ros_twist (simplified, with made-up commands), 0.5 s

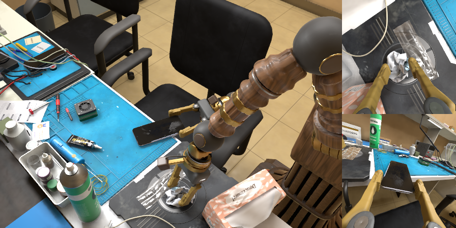R 443 362 17, 40 91 -9, 91 -41 0, 75. L 269 546 37, 9 32 -94, 96 -29 -1, 45. Camera 26 848 783, 45 -49 -75, -72 -69 2

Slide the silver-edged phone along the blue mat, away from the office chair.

right_twist: {linear: {x: 0.000, y: 0.000, z: 0.000}, angular: {x: 0.00, y: 0.00, z: 0.00}}
right_gripper: {position: 0.074}
left_twist: {linear: {x: 0.070, y: -0.058, z: 0.111}, angular: {x: 0.03, y: -0.01, z: -0.05}}
left_gripper: {position: 0.060}
